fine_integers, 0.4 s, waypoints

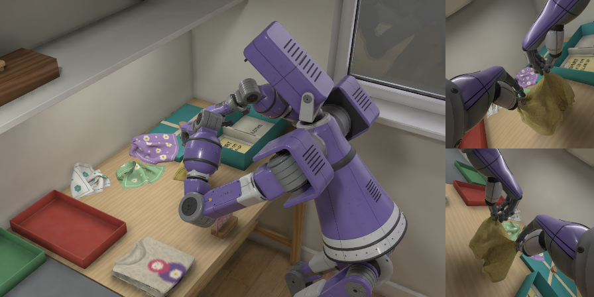R 514 -101 223, 15 8 -98, 87 46 17, 0, tips 15 52 121, 21 63 125, 4 53 123, -12 55 121. L 522 1 223, 16 -8 -98, -89 42 -17, 0, tips 17 -44 124, 23 -57 125, 5 -54 126, -13 -50 122. Base. Camera -424 1304 1281, 44 -70 -55, -85 -53 0
51402,-10093,22271,15767,26054,2305,0,1513,5233,12106,2140,6274,12514,445,5252,12287,-1240,5491,12134,52189,149,22317,-16270,25684,-2264,0,1673,-4355,12383,2316,-5661,12512,469,-5380,12577,-1269,-4961,12176,0,0,0

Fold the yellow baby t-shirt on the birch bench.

51401,-10093,22279,15769,26051,2310,0,1859,7416,10829,2009,4422,11811,470,4906,12110,-1239,5499,12133,52186,146,22322,-16270,25684,-2265,0,1900,-7381,10749,2011,-3947,11741,478,-4252,11978,-1273,-5019,12111,624,-186,0
